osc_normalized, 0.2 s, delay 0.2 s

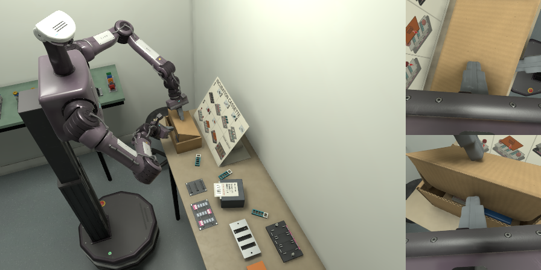R 453 69 967, 72 39 -57, 48 -88 0, 0. L 526 99 1001, 10 -38 -92, -97 -24 0, 0. Base. Camera 227 -1103 2236, 22 63 -75, 94 -33 0

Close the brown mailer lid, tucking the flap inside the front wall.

[-0.045, -0.004, -0.015, 0.008, 0.002, 0.026, 0.99, -0.028, -0.001, -0.058, 0.000, 0.000, 0.014, 1.00, 0.000, 0.000, 0.000]
